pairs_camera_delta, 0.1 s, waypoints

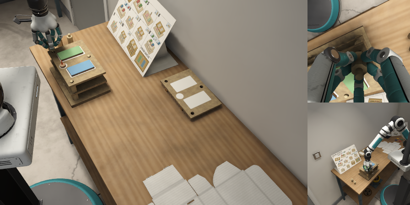R -433 -246 1242, -3 64 77, 73 -51 46, 22, tips 0 -18 146, 18 -6 146, 12 16 146, -11 15 146, -17 -5 146. Base. Camera 984, 4 -64 -77

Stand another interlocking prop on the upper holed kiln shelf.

position x=+0 y=+9 z=+11 rotation rx=+0.3 ry=-0.3 rz=-0.4 grip=-15 thumb thumb_x=+0 thumb_y=+10 thumb_z=-5 index index_x=-14 index_y=+5 index_z=-8 middle middle_x=-9 middle_y=-12 middle_z=-8 ring ring_x=+9 ring_y=-12 ring_z=-8 little little_x=+15 little_y=+5 little_z=-8 | base forward=+0 left=+0 turn_left=+0.0
